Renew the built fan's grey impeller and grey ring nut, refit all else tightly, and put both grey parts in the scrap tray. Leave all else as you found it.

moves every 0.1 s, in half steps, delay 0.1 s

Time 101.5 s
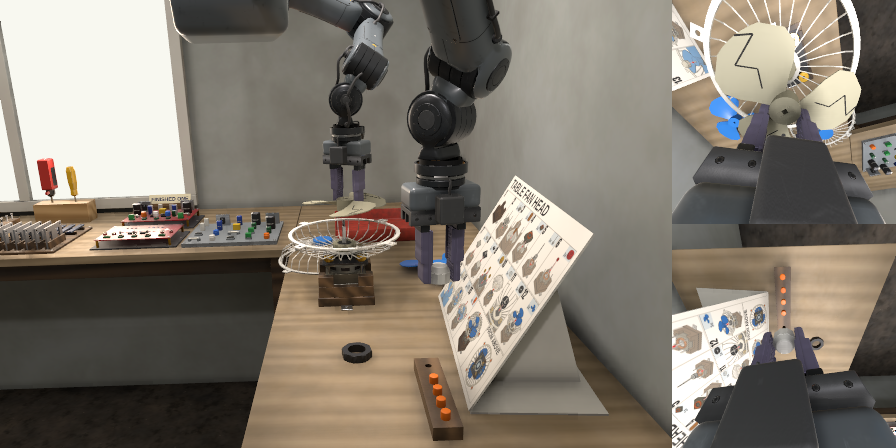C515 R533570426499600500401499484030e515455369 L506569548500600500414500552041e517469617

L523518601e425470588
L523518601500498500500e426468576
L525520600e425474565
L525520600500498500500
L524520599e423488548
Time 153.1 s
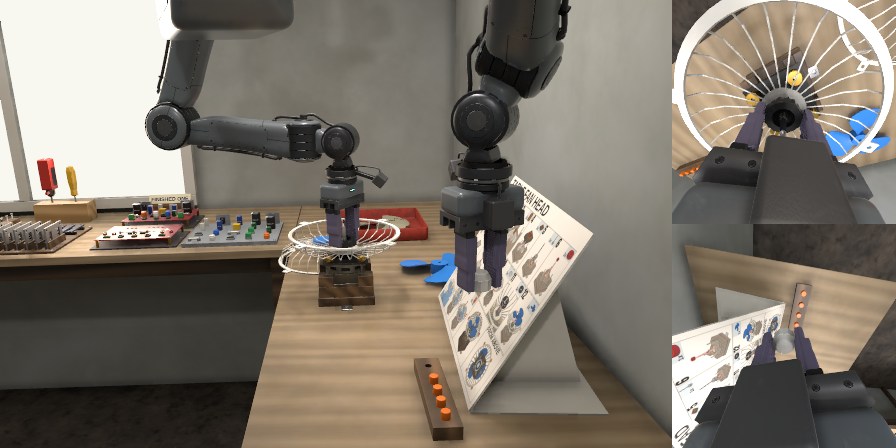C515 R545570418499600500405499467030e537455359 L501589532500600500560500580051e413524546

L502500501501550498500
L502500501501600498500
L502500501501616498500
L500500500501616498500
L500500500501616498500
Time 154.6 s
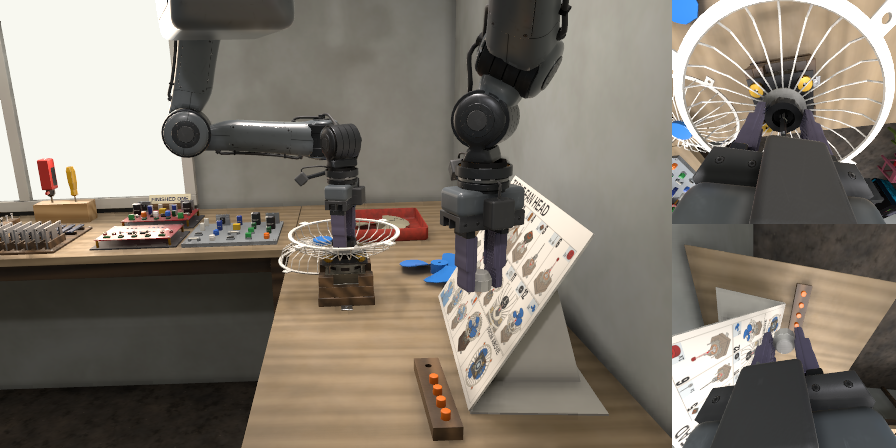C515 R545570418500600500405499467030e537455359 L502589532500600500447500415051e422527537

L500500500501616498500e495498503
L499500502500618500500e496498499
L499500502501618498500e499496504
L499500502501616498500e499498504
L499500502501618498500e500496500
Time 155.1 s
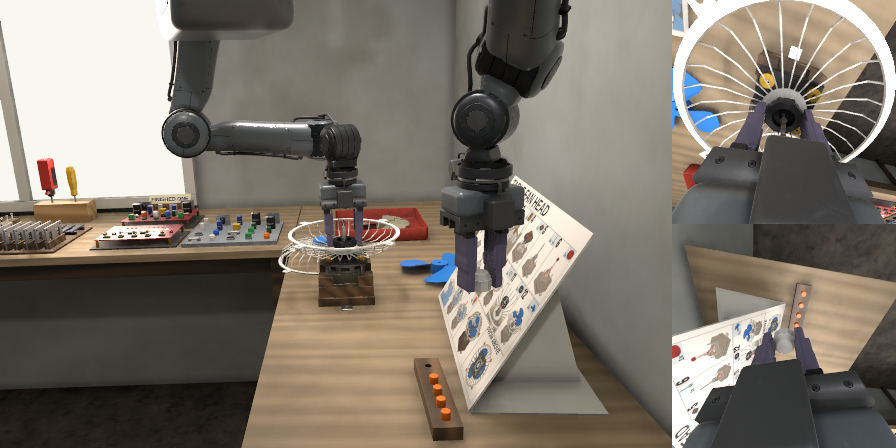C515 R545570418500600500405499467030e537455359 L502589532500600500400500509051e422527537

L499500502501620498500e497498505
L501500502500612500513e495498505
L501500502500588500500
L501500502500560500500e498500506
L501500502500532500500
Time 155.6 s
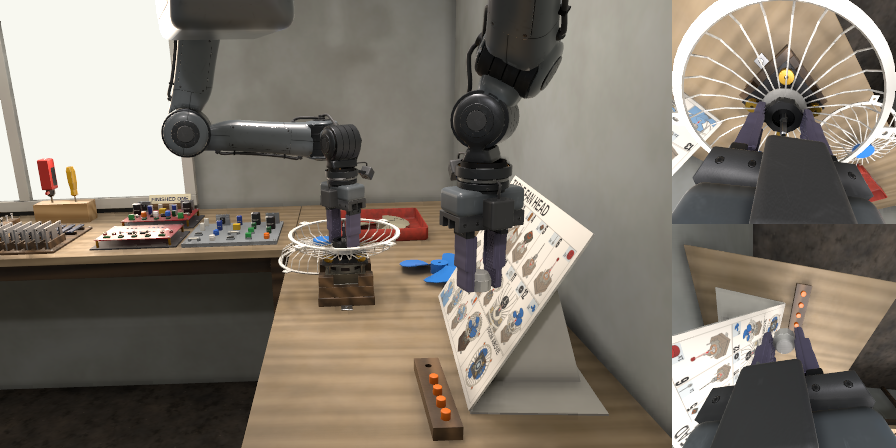C515 R545570418500600500405499467030e537455359 L502589532500600500446500584061e422527537

hold
hold
L501500498
hold
hold
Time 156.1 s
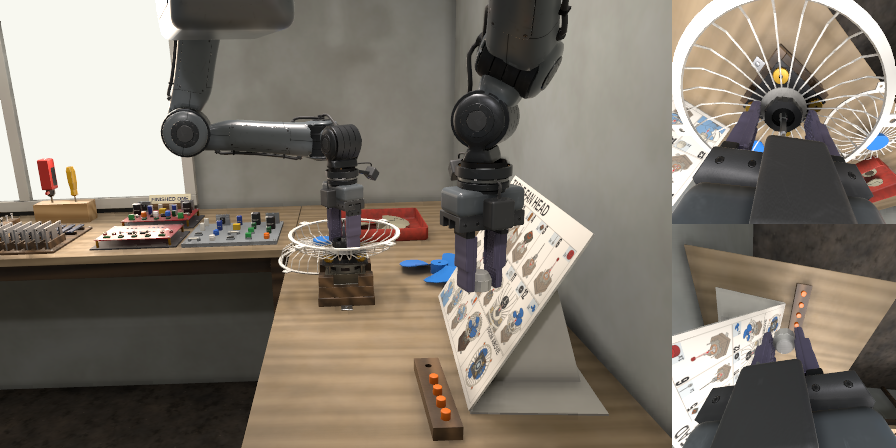C515 R545570418500600500405499467030e537455359 L502589532500600500450500586064e421527538

L500500500500450500500
L500500500500402500500
L498500499500384500500
L500500500500382500500
L500498500500382500500
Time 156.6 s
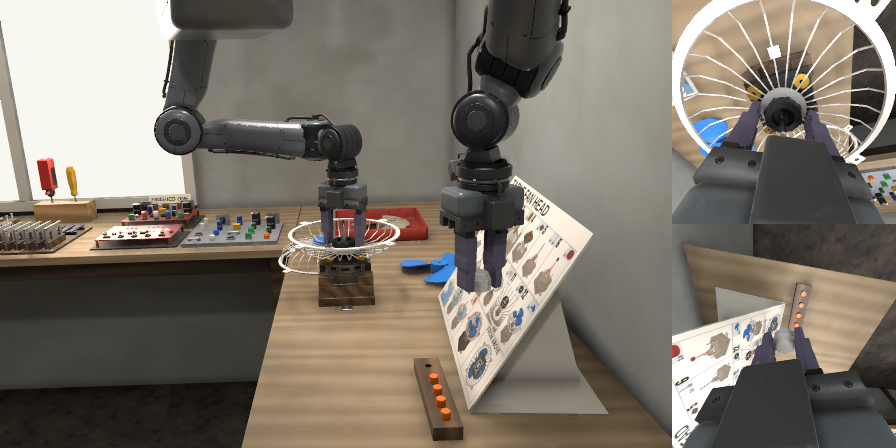C515 R545570418499600500405499467030e537455359 L502589532500600500403500522064e417525541

L500500500500384500500
L500500500500384500500
L500500500500382500500
L500500500500382500500
L500500500500384500500
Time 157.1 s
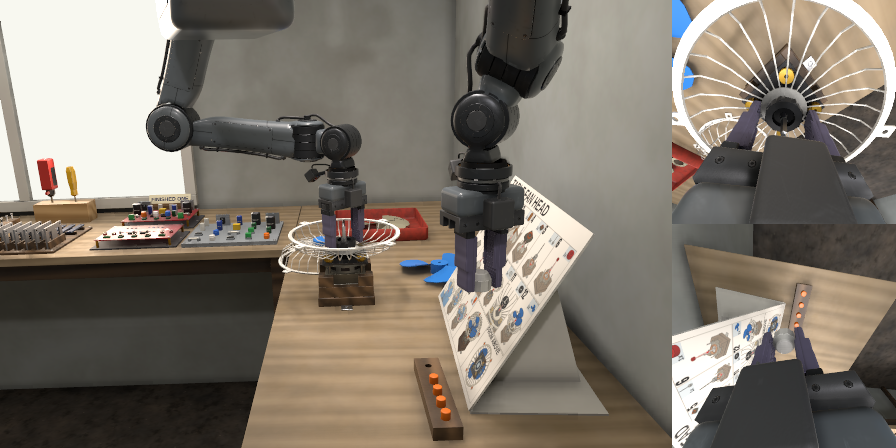C515 R545570418500600500405499467030e537455359 L502589532500600499437500422064e413524544

L500500500500384500500
L500500500500382500500
L501500502500382500500
L501500502500384500500
L500500500500384500500
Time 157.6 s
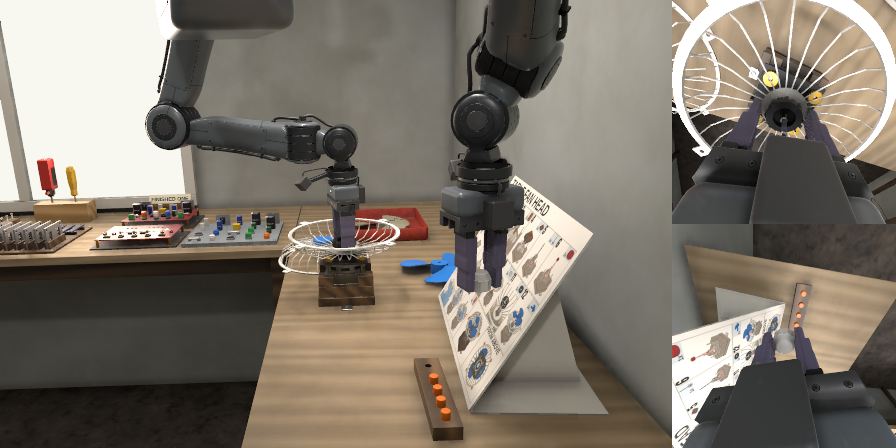C515 R545570418500600500405499467030e537455359 L502589532500600499542499409064e413524548

L500500500500382500500
L500500500500382500500
L500500500500384500500
L500500500499384502500
L500500500499384502500
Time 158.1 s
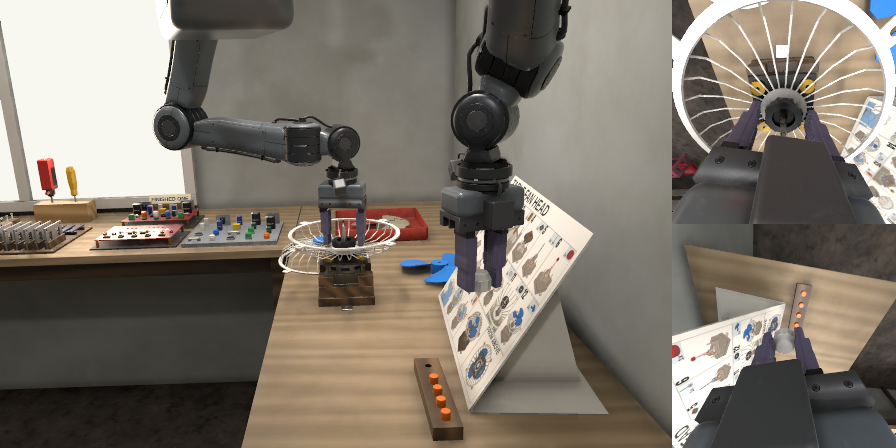C515 R545570418500600500405499467030e537455359 L501589532500600500600500498064e417525550

L502500501500384500500
L500500500500382500500
L500500500500382500500
L500500500500390500460
L500500500500418500460
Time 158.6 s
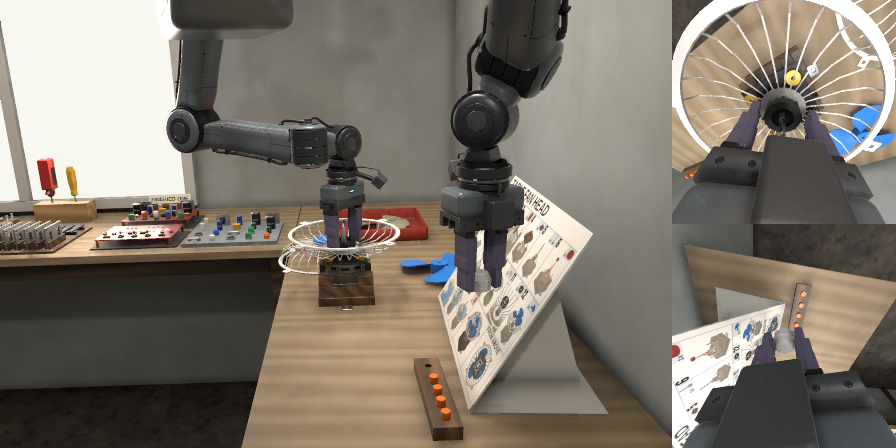C515 R545570418500600500405499467030e537455359 L502589532501600500547500588064e423527552

L500500500499450502460e506502508
L500500500499478502460
L499500502500494500490
L499500502500500500490
L499500502500500500490
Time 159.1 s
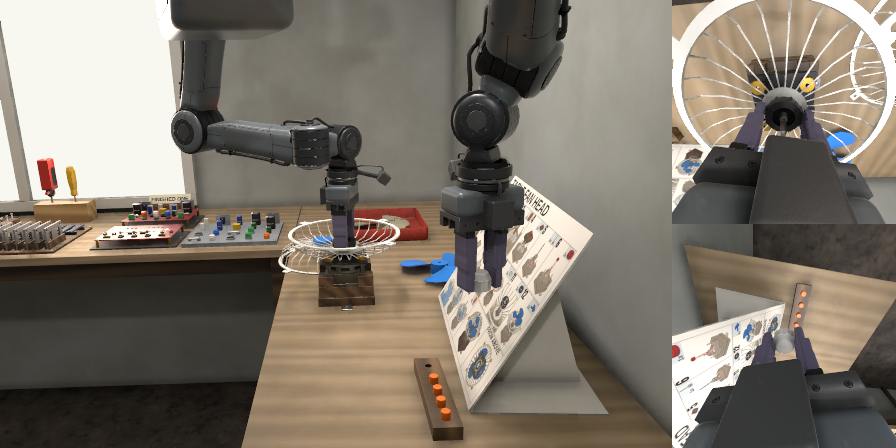C515 R545570418500600500405499467030e537455359 L502589532500600499525500597052e424527552

hold
hold
hold
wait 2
L499500502500550500500
L499502502502600501500
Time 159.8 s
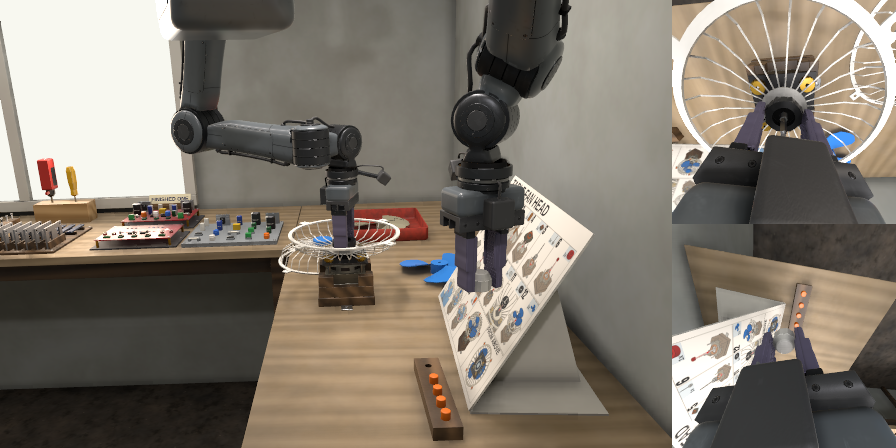C515 R545570418500600500405499467030e537455359 L502589532500600499530500596052e423527552

L499502502500618500500
L499502502500620500500
L499502502501618498500
L499502502500618500500
L499502502501620498500
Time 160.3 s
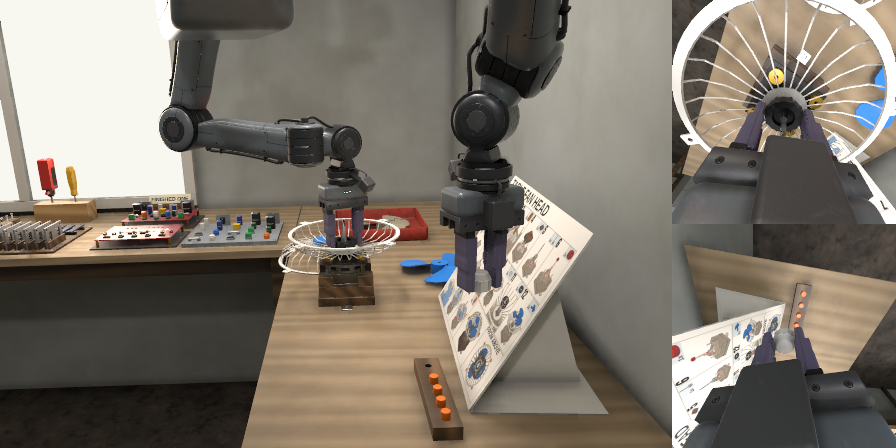C515 R545570418499600500405499467030e537455359 L502589532500600499598500517052e417525550

L499502502501620498500
L501502502501620498500
L501502502501618498500
L502502501501618498500
L502502501501620498500
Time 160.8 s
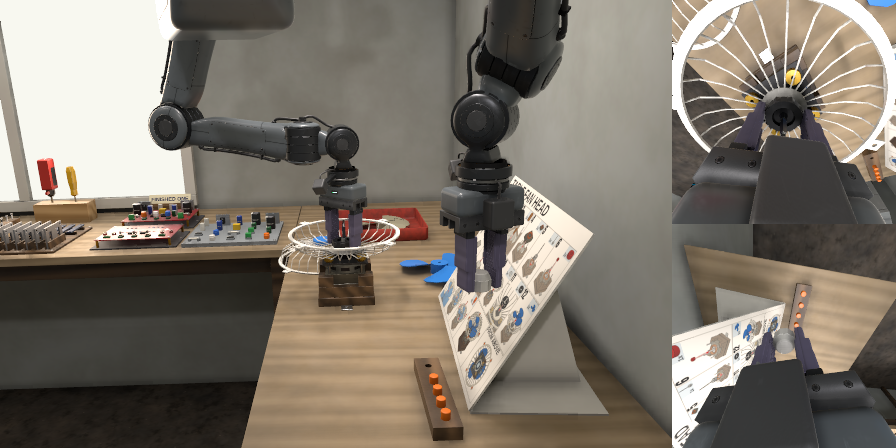C515 R545570418499600500405499467030e537455359 L502589532500600500559500419052e413524548

L502502501501620498500
L502502501501618498500
L502502501500620500500
L502502501500620500500
L500502500500618500500
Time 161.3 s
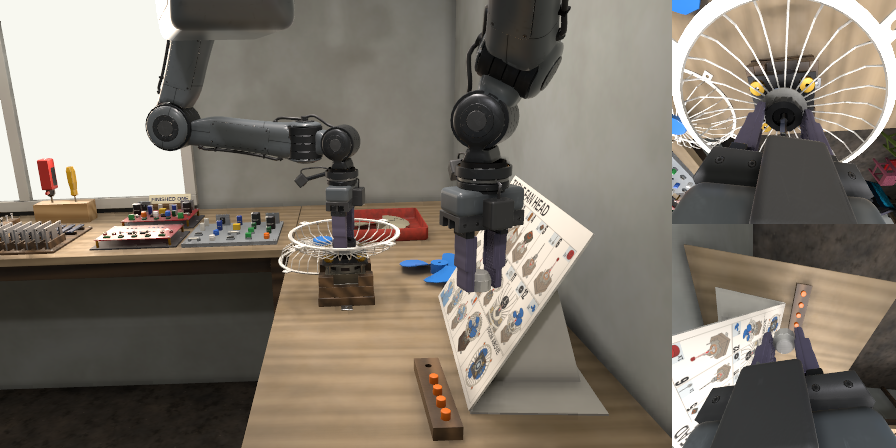C515 R545570418499600500405499467030e537455359 L502589532500600500452500412052e413524545

L500502500500618500500
L500502500500618500500
L500502500500618500500
L500502500500618500500
L500502500500616500500
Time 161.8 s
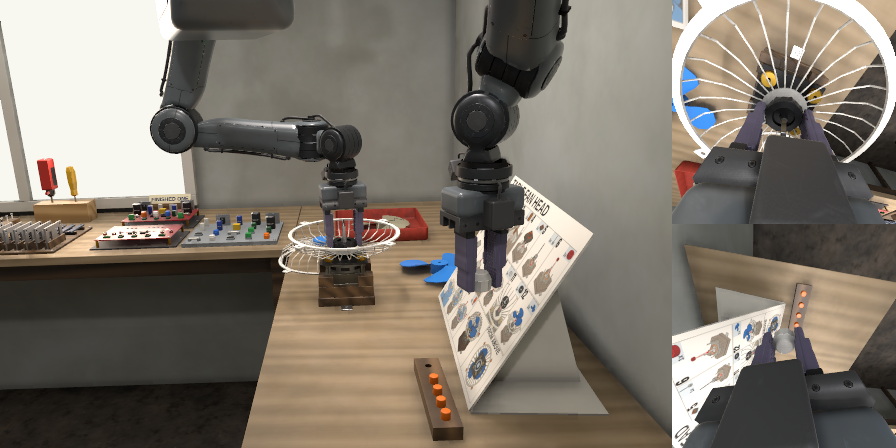C515 R545570418500600500405499467030e537455359 L502590532500600500400500505052e417526542

L500502500500616500500
L500502500500612500512
L500500500500582500500
L500500500500550500500
L500500500500524500500
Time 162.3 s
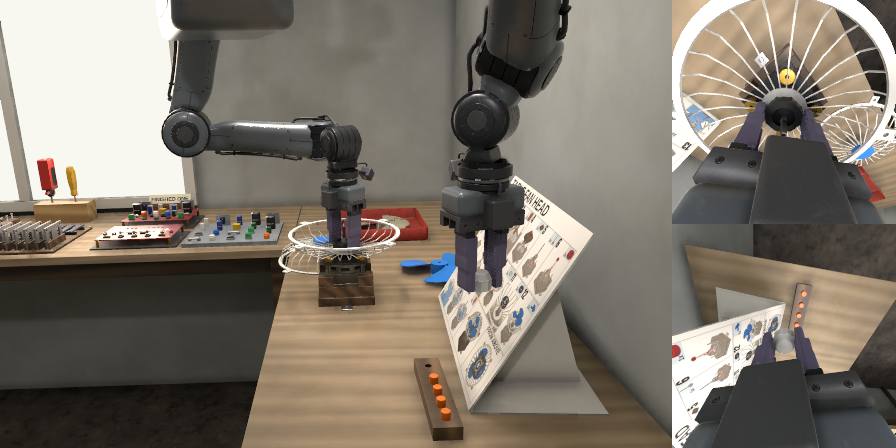C515 R545570418500600500405499467030e537455359 L502590532500600500444500583063e422527538

hold
hold
hold
hold
L500500500500450500500
L500500500500400500500
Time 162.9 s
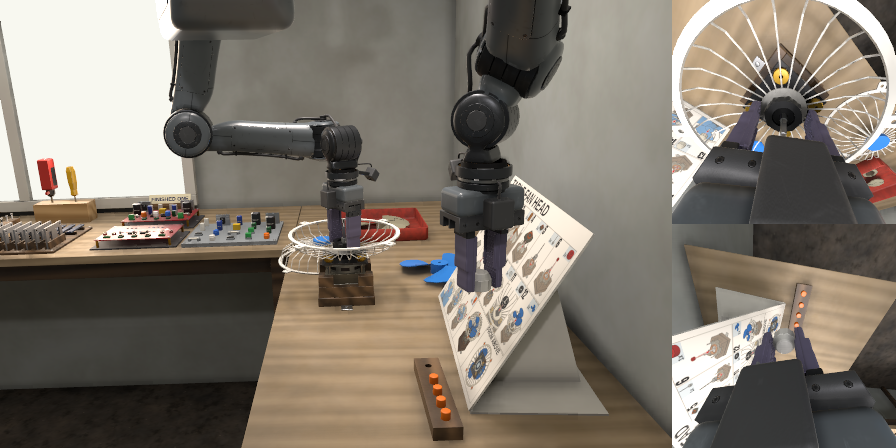C515 R545570418500600500405499467030e537455359 L502590532500600500438500578064e422527539

L498500499500384500500
L500500500500382500500
L500500500500382500500
L500500500500382500500
L500500500500384500500
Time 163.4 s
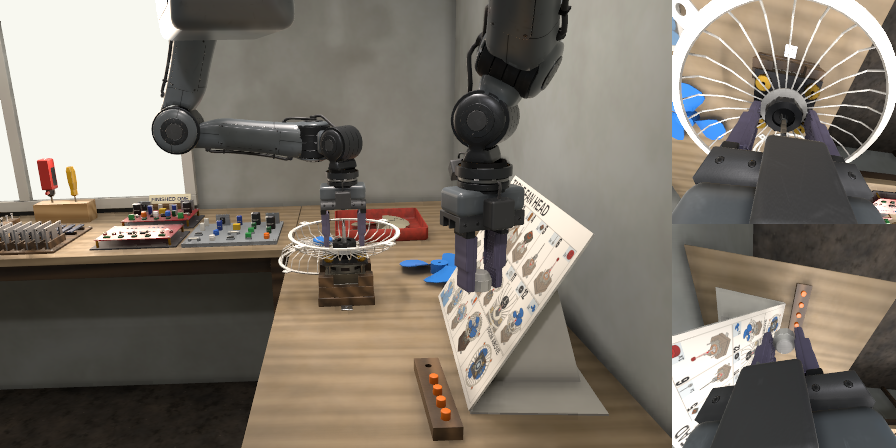C515 R545570418499600500405499467030e537455359 L502590532500600500402500478064e415525542

L500500500500384500500
L502500501500384500500
L502500501500384500500
L499500502500382500500
L499500502500382500500
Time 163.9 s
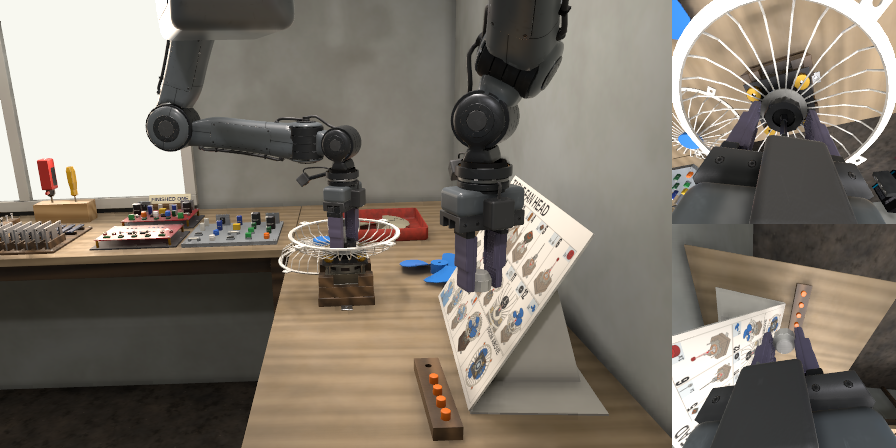C515 R545570418500600500405499467030e537455359 L502590532500600499477499403064e413524545

L500500500500384500500
L500500500500384500500
L500500500500382500500
L500500500500382500500
L500500500500384500500
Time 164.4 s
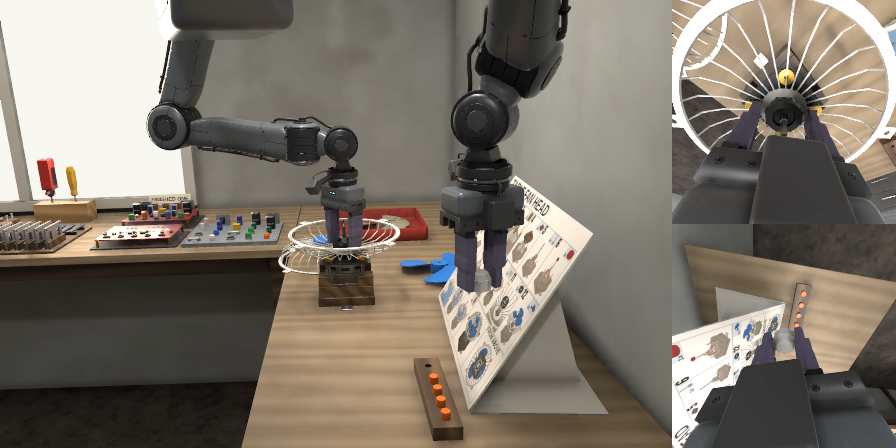C515 R545570418500600500405499467030e537455359 L502590532501600499577499437064e414524548

L500500500500384500500
L500500500499382502500
L500500500499386502460
L502500501500406500460
L499500502500430500460
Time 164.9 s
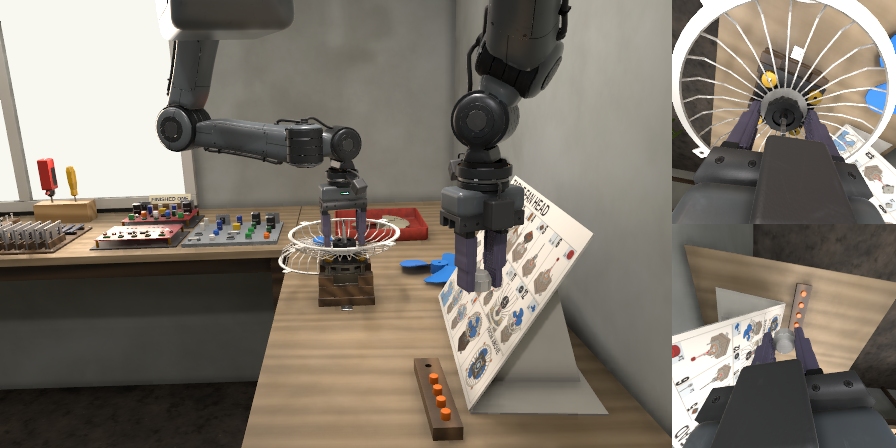C515 R545570418500600500405499467030e537455359 L502590532500600499594500535064e418526550

L500500500500462500500
hold
L500500500502500501460
L500500500500500500490
L500500500500500500490
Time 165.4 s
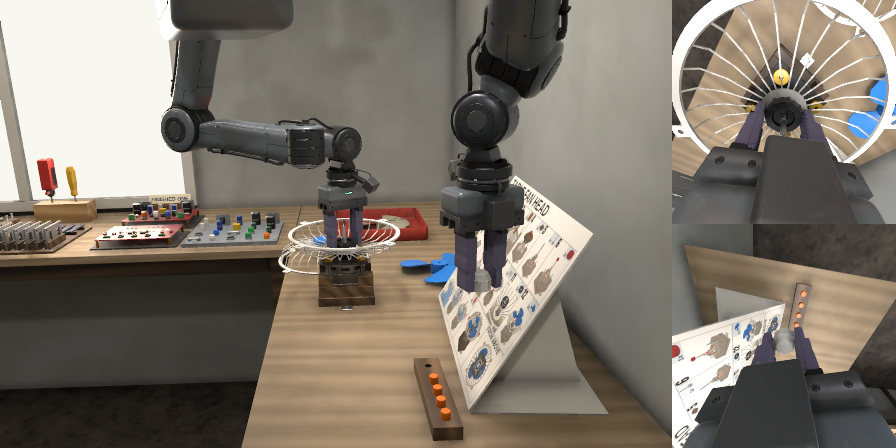C515 R545570418500600500405499467030e537455359 L502590532500600499586500551052e419526550

L500500500500502500490
hold
hold
hold
L500500500500548500500
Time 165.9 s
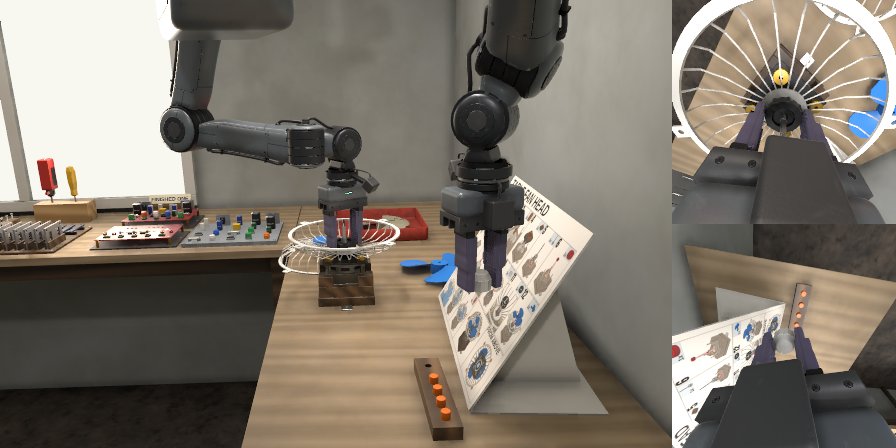C515 R545570418500600500405499467030e537455359 L502590532500600499587500550051e419526550

L500500500502598501500
L500500500500616500500
L500500500500618500500
L500500500500618500500
L500500500500616500500
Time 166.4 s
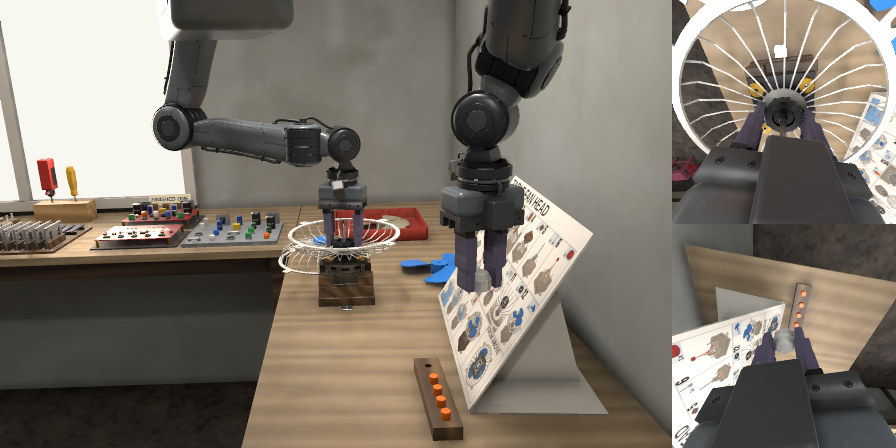C515 R545570418499600500405499467030e537455359 L502590532500600499587500451051e415525549

L500500500501618498500
L500500500500616500500
L500500500500616500500
L500500500501618498500
L500500500501618498500
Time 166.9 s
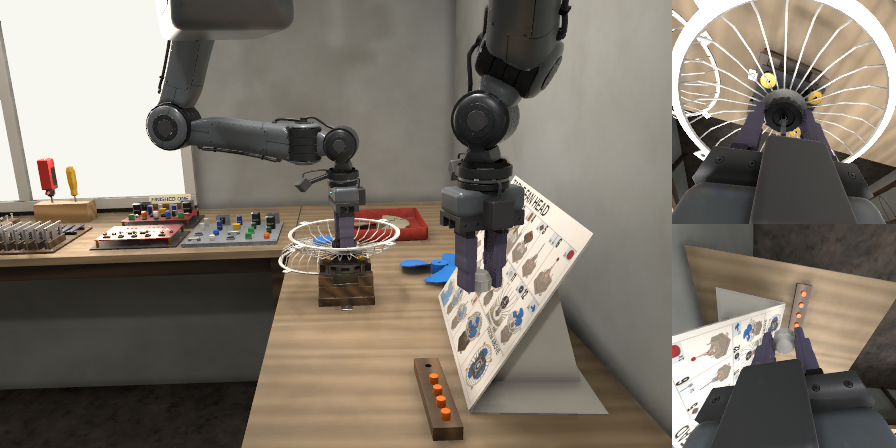C515 R545570418500600500405499467030e537455359 L502590532500600500494500400051e413524547

L500500500500616500500
L500500500500616500500
L500500500501616498500
L500500500501618498500
L500500500500618500500
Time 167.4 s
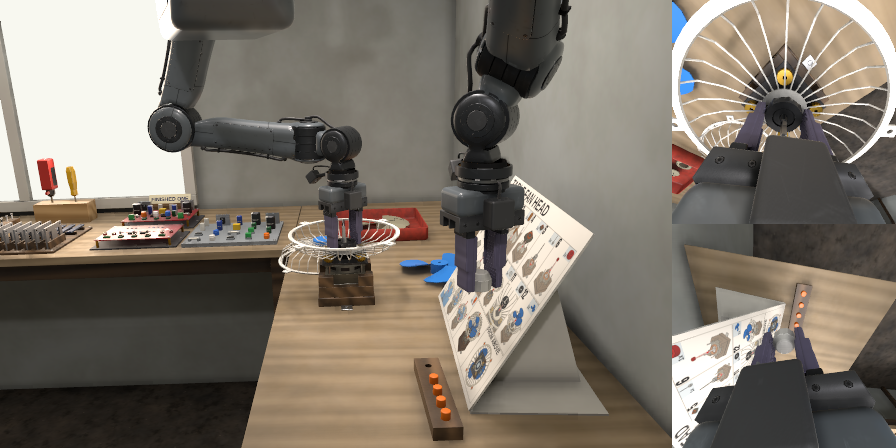C515 R545570418500600500405499467030e537455359 L502590532500600500408500461051e415525544

L500500500500618500500
L500500500500618500500
L500500500498616499500
L500500500498612499513
L500500500500594500500
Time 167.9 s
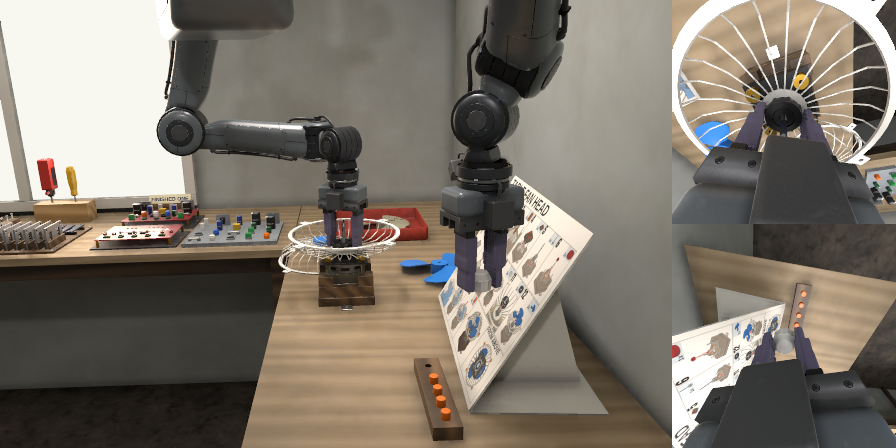C515 R545570418500600500405499467030e537455359 L502590532500600500424500565051e420527541

L500500500500570500500
L500500500498538499500
L500500500498512499500
hold
hold
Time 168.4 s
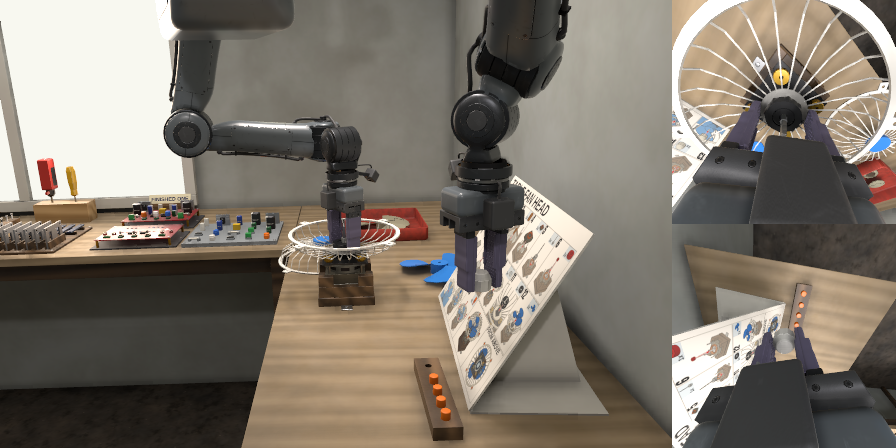C515 R545570418500600500405499467030e537455359 L502590532500600499450501586064e422527540

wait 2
L500500500500450500500
L500500500500402500500
L499500502500384500500
L502500501500382500500
L500500500500382500500
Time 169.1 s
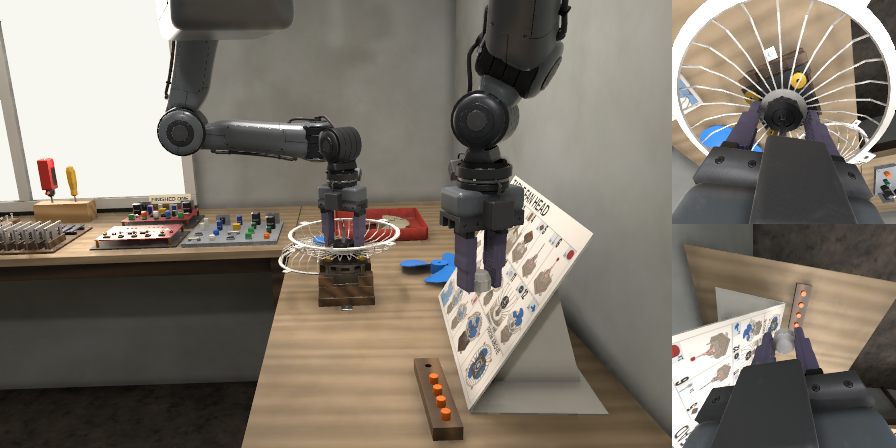C515 R545570418499600500405499467030e537455359 L502590532500600500406500533064e417526542

L501498498500384500500
L500500500500384500500
L500500500500384500500
L500500500500384500500
L500500500500382500500
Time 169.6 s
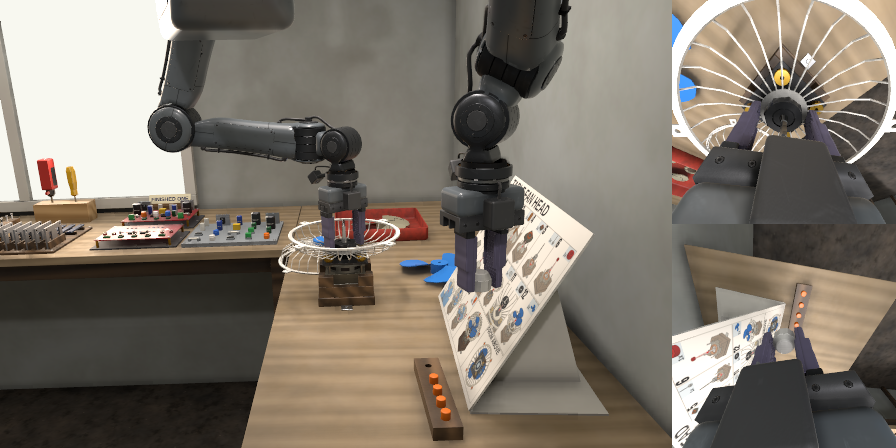C515 R545570418499600500405499467030e537455359 L502590532500600500429500430064e413524545

L500500500500382500500
L499500502500384500500
L501500502500384500500
L502500501500382500500
L500500500500384500500
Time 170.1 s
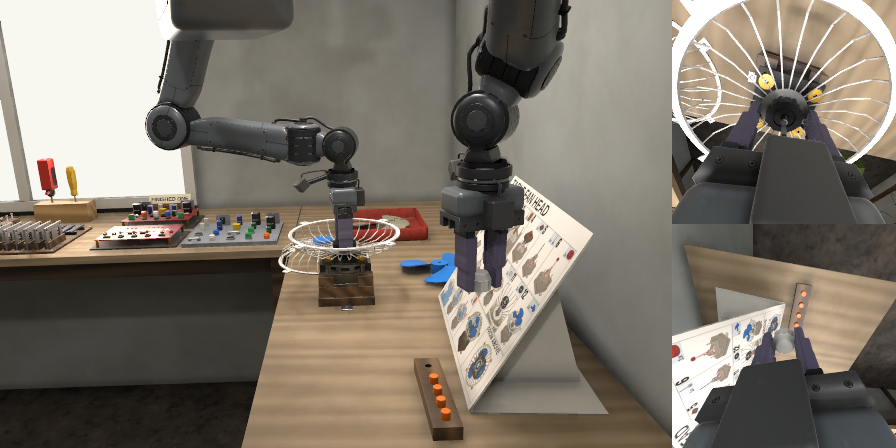C515 R545570418500600500405499467030e537455359 L502590532500600500532500405064e413524548

L500500500500384500500
L500500500500382500500
L500500500500382500500
L500500500500384500500
L500500500499386502460
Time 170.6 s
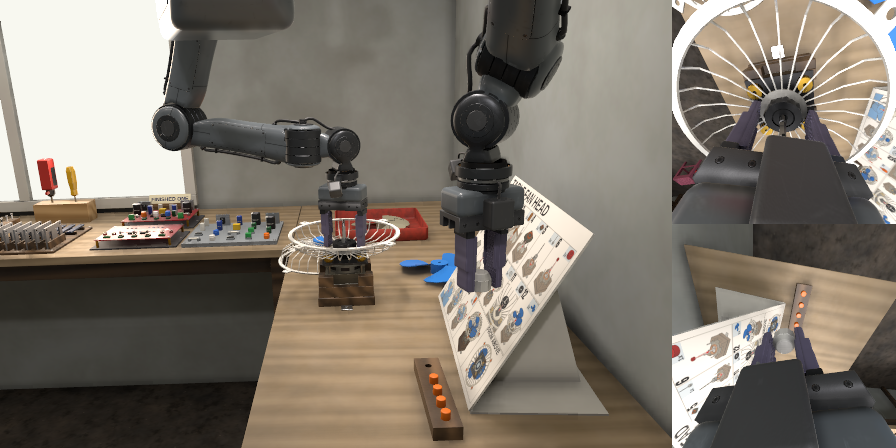C515 R545570418500600500405499467030e537455359 L502590532501600500599499487064e417525549

L500500500500406500460
L500500500500430500460
L499500502500462500460
L499500502500488500490
L499500502500500500490
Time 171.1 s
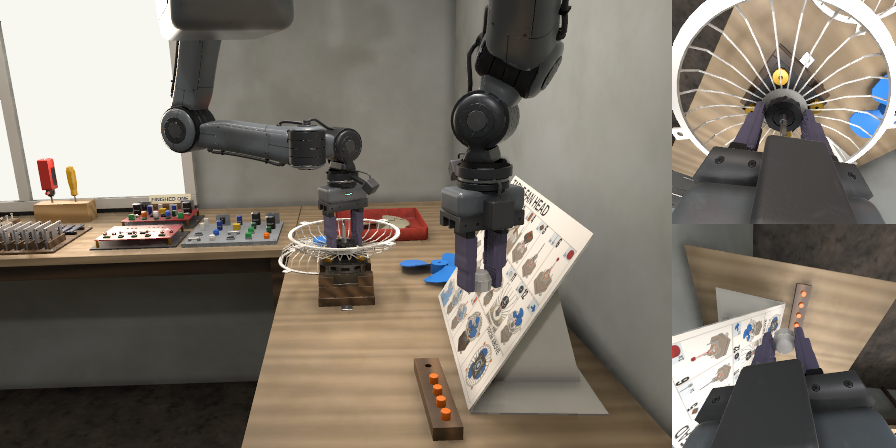C515 R545570418500600500405499467030e537455359 L502590532501600500586500551053e419526550

L499500502500500500490
hold
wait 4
L499500502500550500500
L499500502500598500500
L499500502500614500500
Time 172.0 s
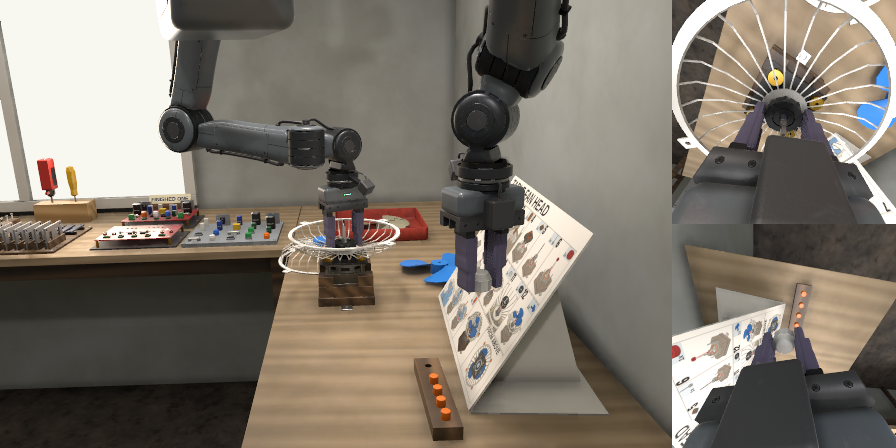C515 R545570418499600500405499467030e537455359 L502590532500600499598500517053e417525549

L499500502500616500500
L499500502502616501500
L499500502502616501500
L499500502500616500500
L500500500500616500500
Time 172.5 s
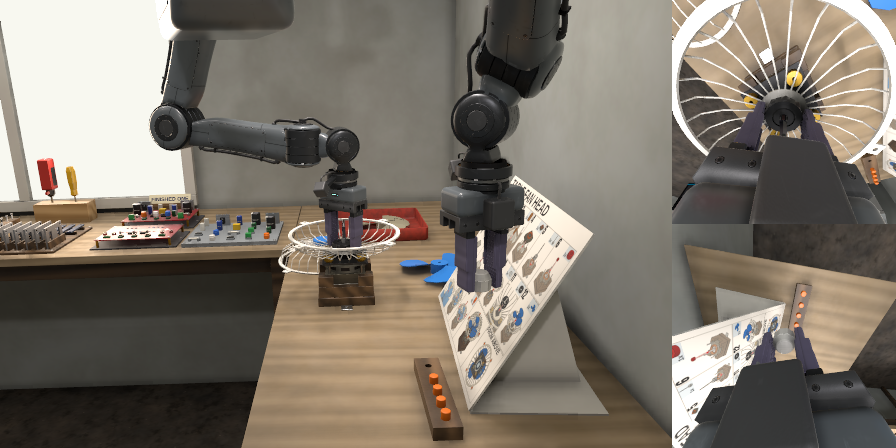C515 R545570418500600500405499467030e537455359 L502591532500600500561499420053e413524548

L500500500500616500500
L502500501500616500500
L502500501501614498500
L500500500501614498500
L502500501500614500500
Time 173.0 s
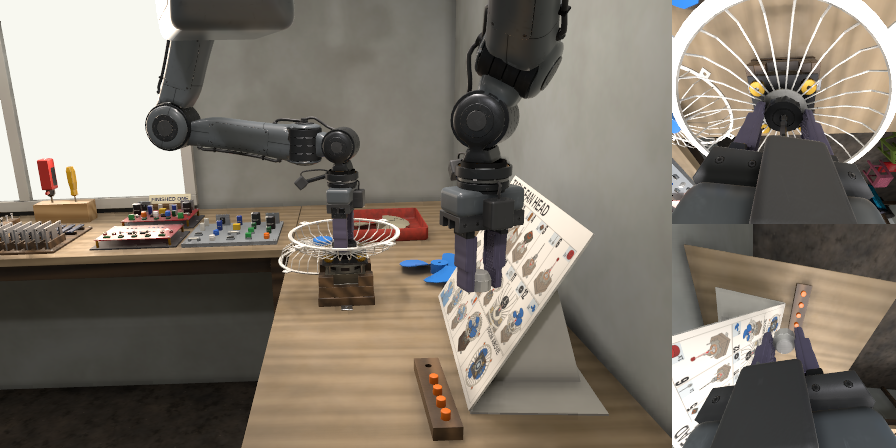C515 R545570418500600500405499467030e537455359 L502591532500600500456500410053e413524546

L502500501500614500500
L500500500501614498500
L500500500501606498500
L500500500500566500500
L500500500500524500500
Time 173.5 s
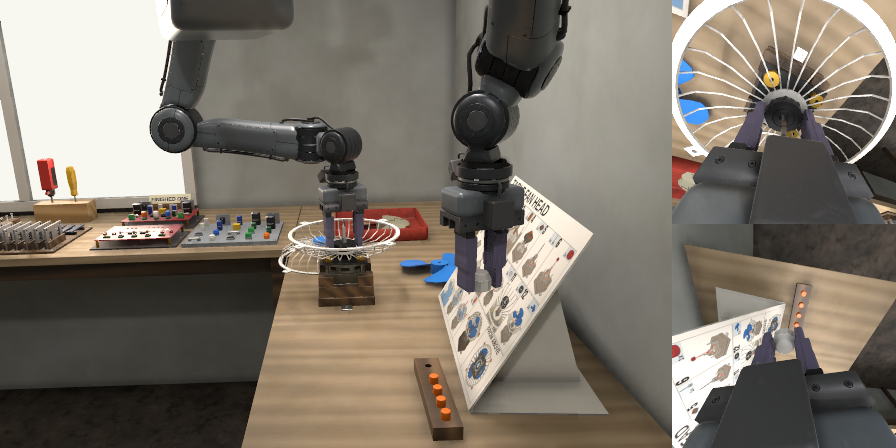C515 R545570418500600500405499467030e537455359 L502591532500600500402500481053e415525543

hold
hold
hold
L500500500500524500500
L500500500501550498500
L500500500501558498500
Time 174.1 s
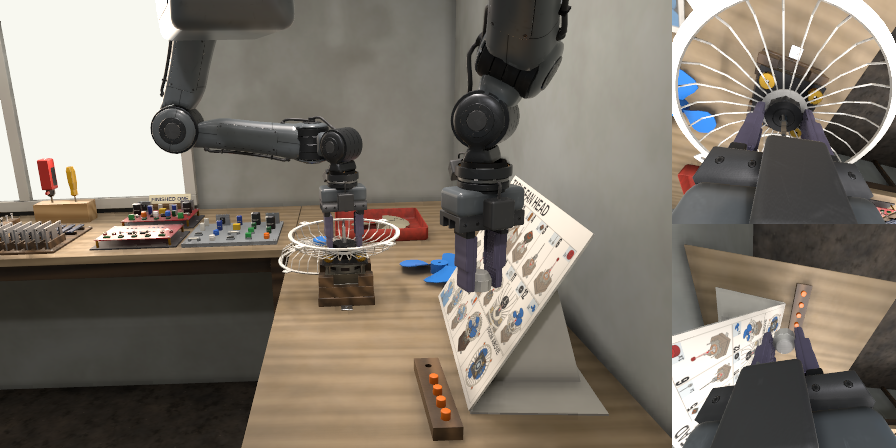C515 R545570418500600500405499467030e537455359 L502591532500600500400500496053e416525544

L500500500500558500500
L500500500500556500500
L500500500500548500500
L500500500498528499500
hold
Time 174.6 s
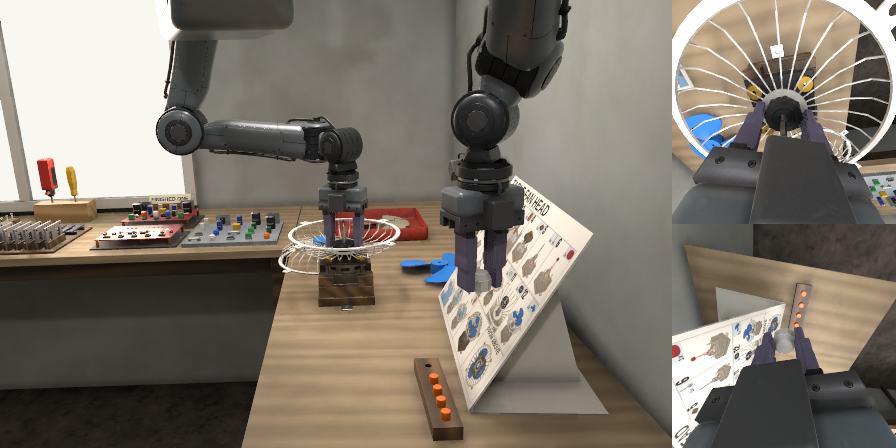C515 R545570418500600500405499467030e537455359 L502591532500600500409500541053e419526542

hold
hold
hold
L498500499501504498511
hold
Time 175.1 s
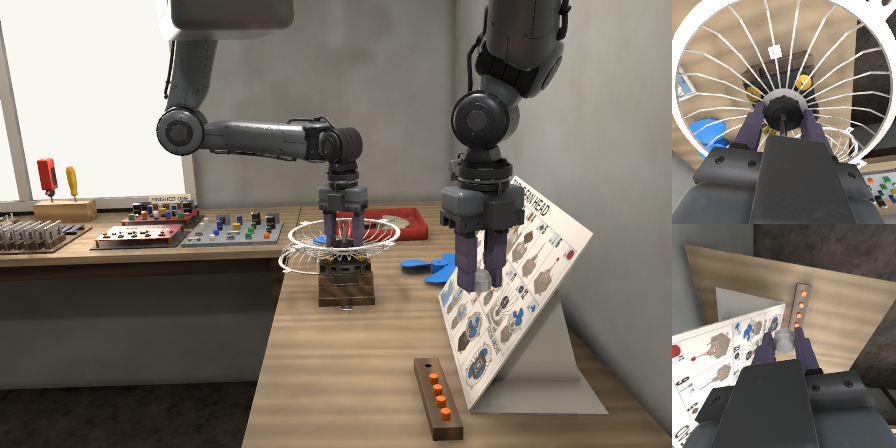C515 R545570418500600500405499467030e537455359 L502591532500600500410500543053e418526542

L498500499500504500500
hold
hold
hold
L502494501500496500500
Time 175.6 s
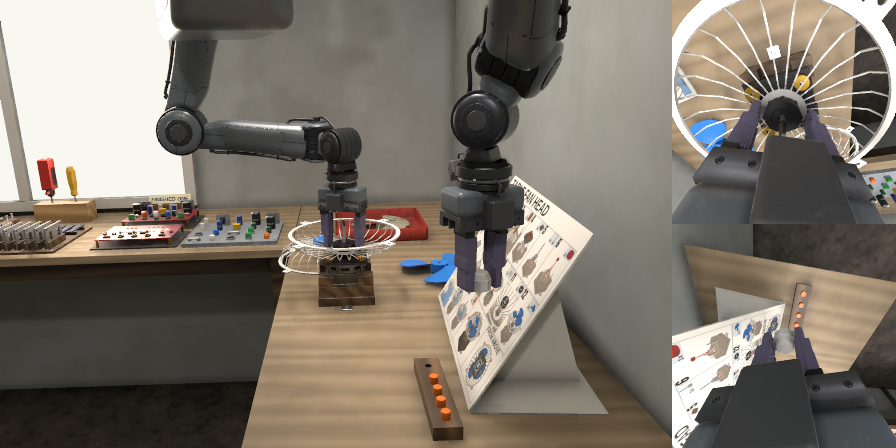C515 R545570418500600500405499467030e537455359 L501591532500600500410500544064e418526542

L500482500500486500500
L501468498500466500500
L500452500500440500500
L502442501500420500500
L502440501500414500500
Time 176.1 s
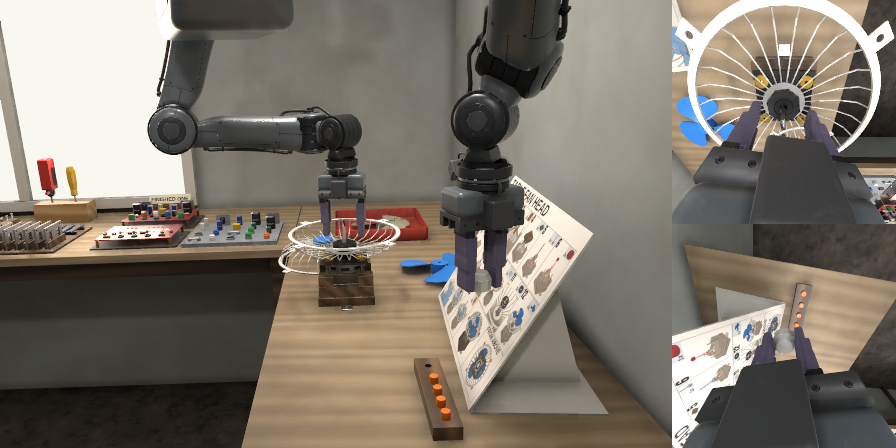C515 R545570418499600500405499467030e537455359 L502581532500600499400500503064e416524531

L520450511500430500487
L549468525500454500500
L577486539502476501500
L589502546
L593512549
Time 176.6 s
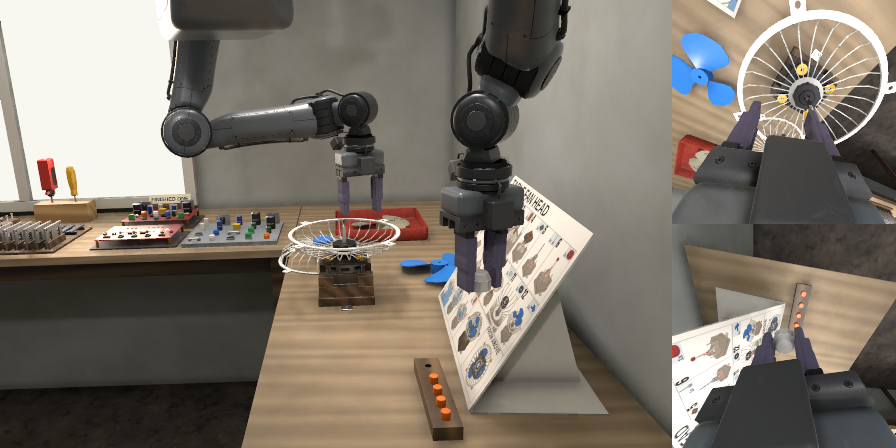C515 R545570418500600500405500467030e537455359 L516574540500600500407500464053e430527527

L593518549
L593522549
L591526549
L585538545
L576554541
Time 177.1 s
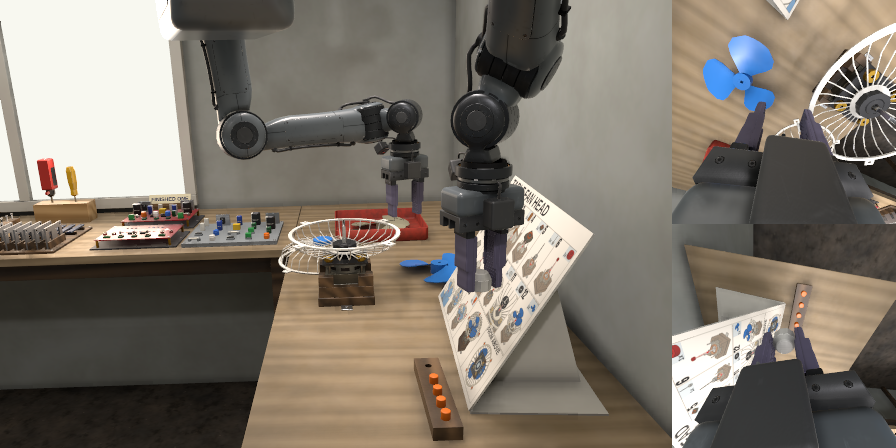C515 R545570418500600500405500467030e537455359 L541581553500600500407500464051e454529538

L569566537
L562572533
L551570526
L540562521
L527550515
